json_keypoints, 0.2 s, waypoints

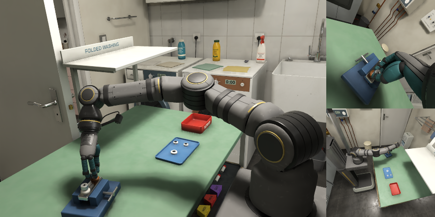R 535 102 85, 0 0 -100, -41 91 -1, 12, tips 17 26 105, 21 50 106, 6 51 106. Base. Camera 35 534 512, 48 -80 -36, -87 -49 -6
{"arm": {"points": [534.7, 102.4, 205.0, 541.8, 87.3, 85.1, 528.6, 116.6, 84.9], "thumb": [16.8, 25.7, 105.0], "index": [20.7, 49.6, 105.9], "middle": [5.6, 51.4, 105.7]}, "base": [0.0, 0.0, 0.000]}

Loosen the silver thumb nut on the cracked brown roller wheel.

{"arm": {"points": [535.2, 102.1, 206.4, 542.3, 86.5, 86.4, 527.5, 117.9, 86.4], "thumb": [15.3, 23.7, 104.9], "index": [20.0, 49.9, 105.3], "middle": [5.5, 52.6, 105.4]}, "base": [0.2, 0.1, 0.001]}
